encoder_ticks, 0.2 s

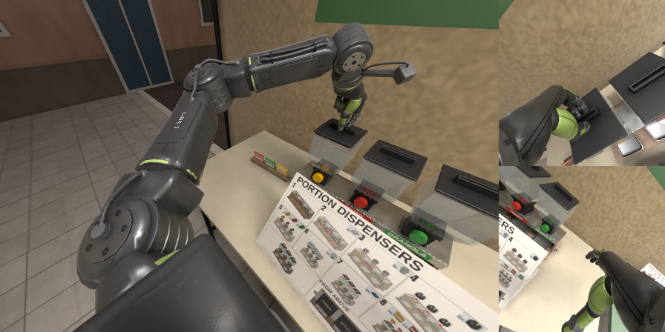R joints 117 88 -83 141 88 -88 53, 330 -298 328, 0 1 -100, 100 1 0, 96, tips 15 -26 115, 21 120 115, 4 120 116, -13 121 113, -28 116 93. L joints 109 40 -89 86 78 -78 46, 588 192 363, -1 -1 -100, -100 3 1, 10, tips 14 -32 124, 24 -58 125, 4 -57 125, -10 -43 56, -22 -42 51. Torso joints 401. Base. Head 47 43. Camera 79 60 615, 50 53 -68, 73 -68 0
3381,3050,1106,3652,3051,1043,2648,96,15,-26,115,21,120,115,4,120,116,-13,121,113,-28,116,93,3291,2506,1036,3029,2941,1159,2570,10,14,-32,124,24,-58,125,4,-57,125,-10,-43,56,-22,-42,51,401,0,0,2048,2581,2538

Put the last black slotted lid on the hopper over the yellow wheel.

3381,3050,1106,3652,3051,1043,2649,96,15,-26,115,21,120,115,4,120,116,-13,121,113,-29,118,91,3281,2512,1039,3032,2942,1169,2570,0,17,-59,113,22,-46,120,5,-42,117,-10,-43,56,-21,-41,51,401,0,0,2048,2580,2538
